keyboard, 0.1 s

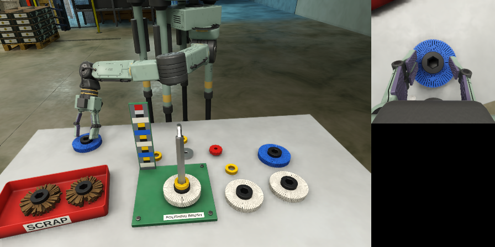R -408 513 739, -13 84 -53, -97 0 24, 63. Base. Camera 563, -1 54 84, 100 3 0

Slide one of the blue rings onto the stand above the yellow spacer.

> f1 s1 x40
